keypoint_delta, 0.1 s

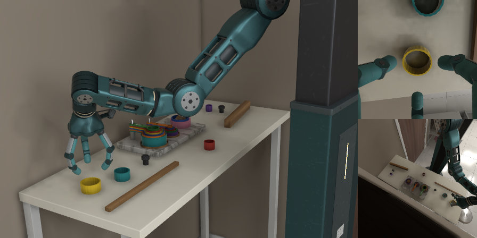R -256 513 1188, 1 100 1, 33 0 -94, 65, tips 0 -41 153, 35 20 153, -36 21 153. Base. Camera 590, -1 31 95, 100 3 0

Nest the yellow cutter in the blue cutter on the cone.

R500518500499499493496499502t500500500i500500500m500500500
